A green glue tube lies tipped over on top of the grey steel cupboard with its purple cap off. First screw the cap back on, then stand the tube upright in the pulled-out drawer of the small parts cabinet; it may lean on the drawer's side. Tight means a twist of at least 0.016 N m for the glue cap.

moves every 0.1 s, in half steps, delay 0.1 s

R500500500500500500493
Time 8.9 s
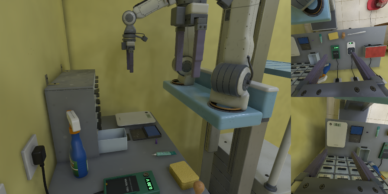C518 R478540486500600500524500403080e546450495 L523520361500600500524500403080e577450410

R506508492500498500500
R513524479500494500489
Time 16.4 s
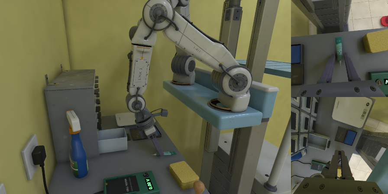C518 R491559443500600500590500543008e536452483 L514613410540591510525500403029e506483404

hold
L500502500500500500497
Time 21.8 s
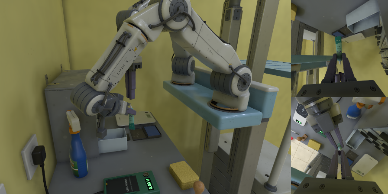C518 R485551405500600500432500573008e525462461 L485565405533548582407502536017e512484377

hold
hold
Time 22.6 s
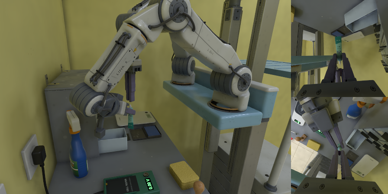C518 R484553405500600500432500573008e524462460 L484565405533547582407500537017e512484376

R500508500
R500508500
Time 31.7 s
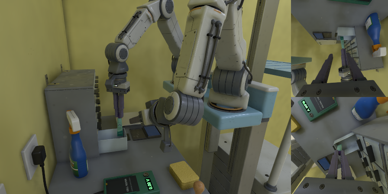C518 R471578418498600507404497528008e512470456 L492564389461548579410500456044e539469365

R501552502
R501534502
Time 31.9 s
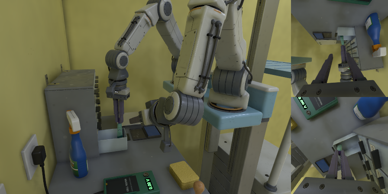C518 R471583418498600507404496527008e511472454 L492564389461548579410500456044e539469365

hold
hold
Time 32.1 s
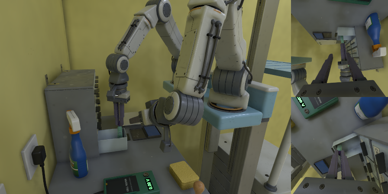C518 R471585419498600507404496527008e510473454 L492564389461548579410500456044e539469365

hold
hold
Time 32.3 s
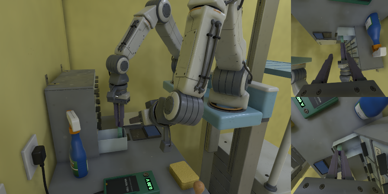C518 R471585419498600507404496527008e510473454 L492564389461548579410500456044e539469365

R501504498
R501508496
R501512491
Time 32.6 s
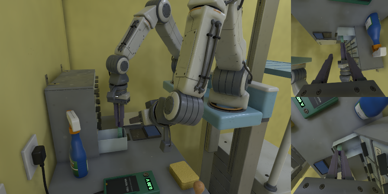C518 R471586418498600507404496527008e510473453 L492564389461548579410500456044e539469365

R501516491
R501516491
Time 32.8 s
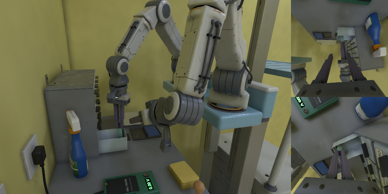C518 R471587418498600507404496527008e510474453 L492564389461548579410500456044e539469365

R502514493
R501512496
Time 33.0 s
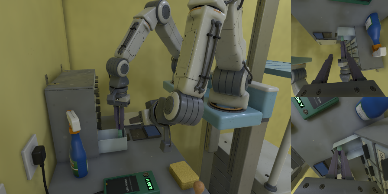C518 R472588417498600507404496527008e510474452 L492564389461548579410500456044e539469365

R501510498
hold
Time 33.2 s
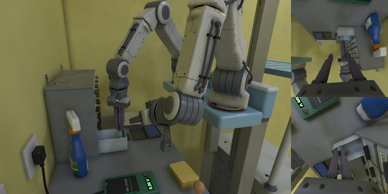C518 R472589417498600507404496527008e509475451 L492564389461548579410500456044e539469365

hold
hold
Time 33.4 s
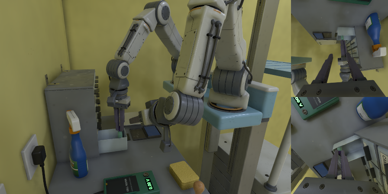C518 R472589417498600507404496527008e509475451 L492564389461548579410500456044e539469365

R500502500500500500518
hold
hold
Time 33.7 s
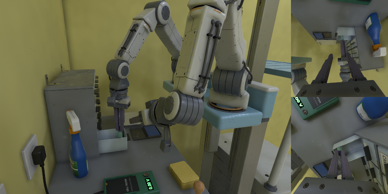C518 R472589417498600507404496527008e509475451 L492564389461548579410500456044e539469365

hold
R500496500500500500517
